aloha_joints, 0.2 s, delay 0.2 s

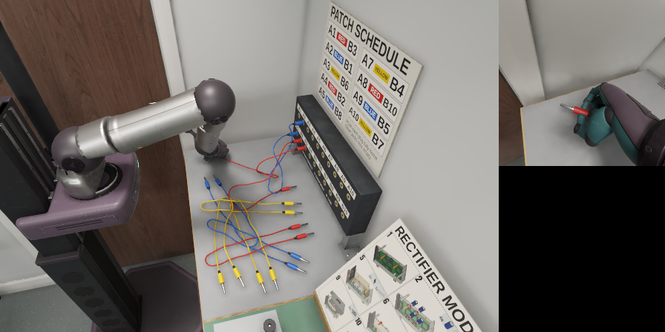R joints 6 72 38 112 -12 -17 -22, 385 319 -3, -27 28 -92, 72 70 0, 1, tips 18 35 105, 19 58 106, 7 44 71, -10 40 63, -21 39 56. Torso joints 804. Base. Camera 346 -642 836, 15 71 -69, 98 -22 -1
[0.102, 1.262, 0.665, 1.947, -0.213, -0.301, -0.393, 0.01, 0.018, 0.035, 0.105, 0.019, 0.058, 0.106, 0.007, 0.044, 0.071, -0.010, 0.040, 0.063, -0.021, 0.039, 0.056, 0.804, 0.000, 0.000, 0.000]

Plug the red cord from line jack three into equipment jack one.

[0.069, 1.041, 0.658, 2.047, -0.004, -0.347, -0.282, 0.00, 0.019, 0.041, 0.103, 0.020, 0.051, 0.104, 0.007, 0.044, 0.066, -0.010, 0.041, 0.058, -0.021, 0.040, 0.053, 0.804, 0.000, 0.000, 0.000]
